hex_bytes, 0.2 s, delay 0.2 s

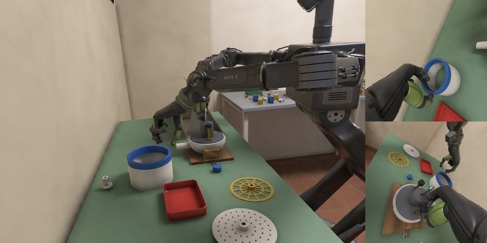R 69 311 1008, 0 100 0, -37 -1 -93, 17, tips 14 29 124, 24 61 126, 5 62 125, -10 43 56, -22 42 51. L -76 303 744, -17 97 -19, 90 7 -43, 35, tips 15 -22 124, 24 -72 125, 6 -71 126, -10 -40 66, -22 -39 60. Base. Camera 457, -2 31 95, 100 7 0

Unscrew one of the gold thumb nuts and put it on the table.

8008057E3801803A28BA48037C07F68028507F480084A7F88017F880E800800800800800800800800800A31800800800800800800800800800800800800800800800800800800
